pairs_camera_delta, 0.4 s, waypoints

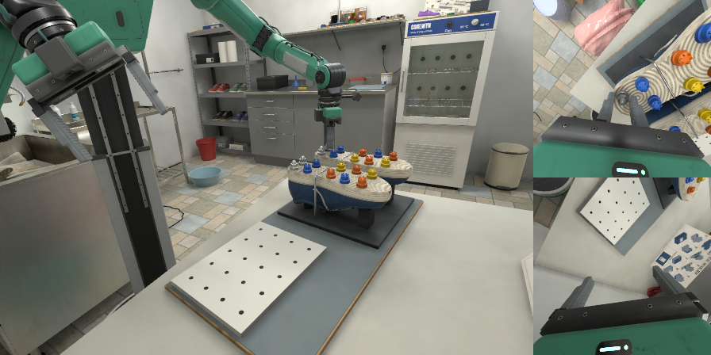R -198 -65 389, 52 82 23, 83 -55 10, 110. L 202 -111 933, 6 92 38, 5 37 -93, 28. Base. Camera 439, -7 -92 -38

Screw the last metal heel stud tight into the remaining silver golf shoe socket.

R: position x=+0 y=+0 z=+0 | L: position x=+0 y=-1 z=-1 rotation rx=-3.0 ry=-45.3 rz=-18.4 | base forward=+0 left=+0 turn_left=+0.0
